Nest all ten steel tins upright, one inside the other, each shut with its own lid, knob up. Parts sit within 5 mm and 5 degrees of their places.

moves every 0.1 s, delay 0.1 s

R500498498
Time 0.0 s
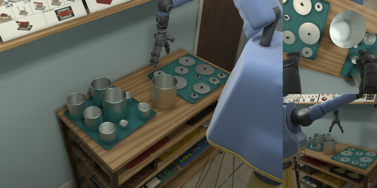C538 R529739646500600500445500417152t500408677i515590678m485590678e627619677

hold
hold
R501499499
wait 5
R499499497t500501500i500499500m500499500
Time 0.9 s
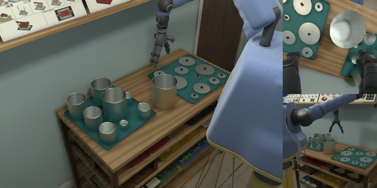C538 R530739646500600500445500417152t500408677i515590678m485590678e627619677

R492501491t500509500i500491500m500491500
R484503485t500512500i500488500m500488500
R473505477t500511499i500489499m500489499
R465506470t500508499i500490499m500490499e457500490
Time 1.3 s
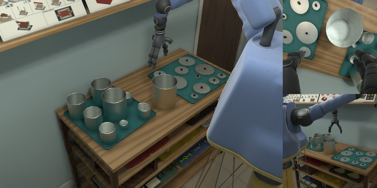C538 R525740642500600500445500417139t500418677i515580679m485580679e622620676

R461508467t500507500i500496500m500496500e452500487
R460508467t500501501i500499500m500499500e453502486
R461508467t500504502i500493501m500493501e455505486
R461507466t500499500i500498500m500498500e455506484
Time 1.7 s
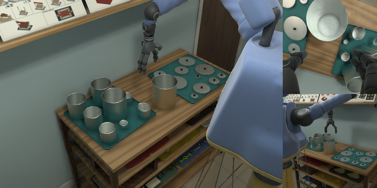C538 R508744629501600500445501417128t500424677i515574678m485574678e602619671

R461508466t500504501i500496501m500496501e454508482
R461508466t500515501i500489501m500489501e456508481
R460508466t500502500i500499500m500499500e457510480
R460507467t500497498i500504499m500504499e458510478
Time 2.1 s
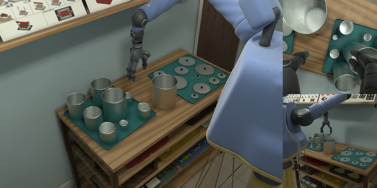C538 R491748616501600500445501417110t500433679i515565679m485565679e582621663

R460507467e459510476
R460506467e460509474
R460506466e461510473
R461506466e462511472
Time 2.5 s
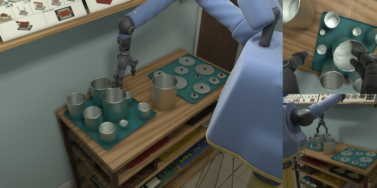C538 R473752603501600500445501417122t500427676i515571678m485571678e563624652

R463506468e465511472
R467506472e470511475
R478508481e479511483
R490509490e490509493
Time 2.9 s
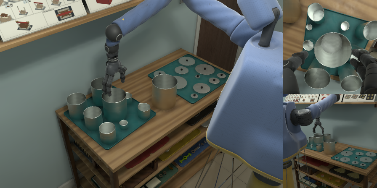C538 R458755591501600500445501417123t500427676i515572678m485572678e548628639

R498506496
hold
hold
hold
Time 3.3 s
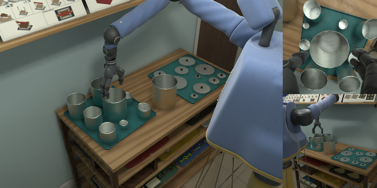C538 R457757590500600500445500417123t500427676i515572678m485572678e545629637

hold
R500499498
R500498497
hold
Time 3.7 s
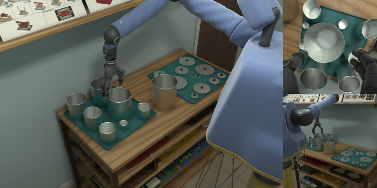C538 R456757589500600500445500417123t500427676i515572678m485572678e545629637

hold
hold
R509503501
R517507502499500500500
R519510503
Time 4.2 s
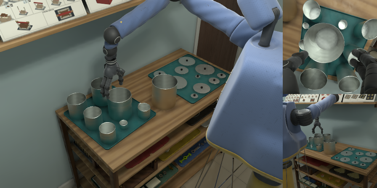C538 R457757589500600501445501417123t500427676i515572678m485572678e545629638

R514510502500500500500
R507506500
hold
hold
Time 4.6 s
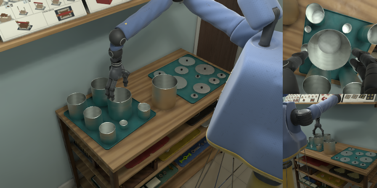C538 R463762591500600500445500417123t500427676i515572678m485572678e549632642

hold
R501499499
hold
R501499500
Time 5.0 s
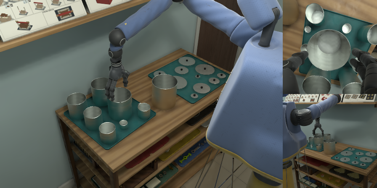C538 R463762591500600500445500417123t500427676i515572678m485572678e549632642

hold
R501499499
hold
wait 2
R500503498
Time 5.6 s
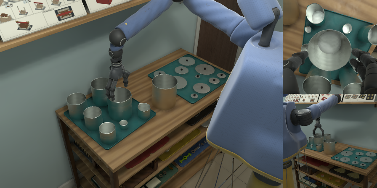C538 R464762591500600500445500417123t500427676i515572678m485572678e549632642

R499507497
R499509497
R500507498
R501504498
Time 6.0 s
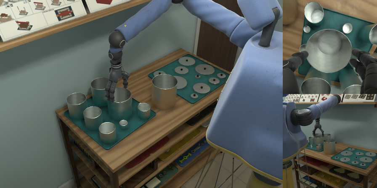C538 R463765591500600500445500417123t500427676i515572678m485572678e548634642

hold
hold
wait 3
R500499498
R499499498
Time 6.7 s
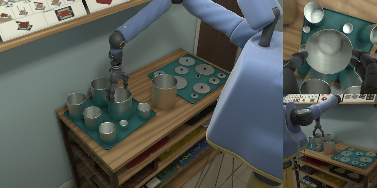C538 R463766591500600500445500416123t500426676i515572678m485572678e547635642

Rt500500501
hold
hold
Rt500501500
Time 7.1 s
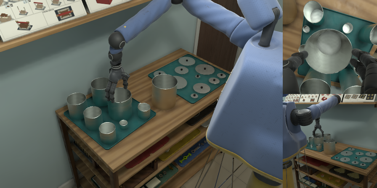C538 R463766590500600500445500417124t500426677i515572678m485572678e547635642

Rt500510500i500492500m500492500
Rt500512500i500488500m500488500
Rt500511500i500488500m500488500
Rt500499500i500501500m500501500
Rt500503501i500498501m500499501
Rt500504501i500497501m500498501
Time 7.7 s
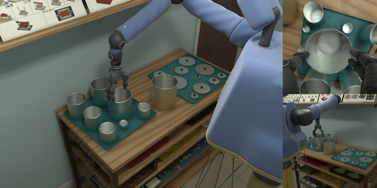C538 R463766590500600500445500417113t500430676i515566678m485566678e547635642

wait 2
Rt500512501i500491501m500491501
Rt500525500i500482500m500482500
Rt500535499i500474500m500474500
hold
R501499498
R501496498t500535498
R501491499
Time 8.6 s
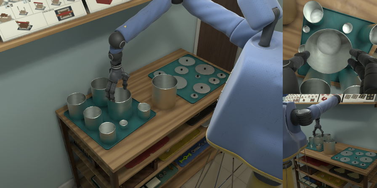C538 R463765590500600500445500417112t500431677i515565679m485565679e547635642

R500485499e501492498
R501476499e504484498
R504466499
R509457502
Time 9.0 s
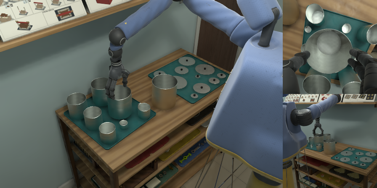C538 R463759591500600500445500417112t500431677i515565679m485565679e549631642

R515452506500501500500
R522451509500502500500e526473511
R528453511500503499500e530473513
R533457512500503499500e533477516
